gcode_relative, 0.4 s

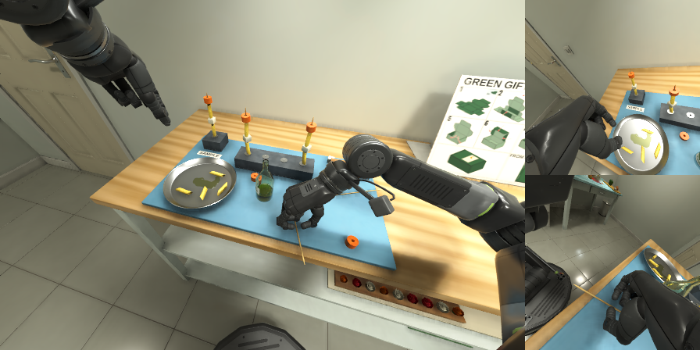R 363 -134 18, -11 1 -99, 7 100 0, 5, tips 18 33 107, 18 61 108, 6 44 74, -10 40 66, -21 39 60. L 507 129 251, 9 -24 -97, -94 -34 0, 9, tips 15 -30 124, 15 -64 126, 7 -44 74, -10 -40 66, -21 -39 60. Base. Head -8 35. Camera 163 -13 407, 71 -11 -70, -14 -99 2

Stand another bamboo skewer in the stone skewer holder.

T1 G91 G1 X-1.6 Y0.4 Z-9.1 A0.0 B0.0 C0.0 S5.6
T2 G91 G1 X0.0 Y0.0 Z0.0 A0.0 B0.0 C0.0 S9.5
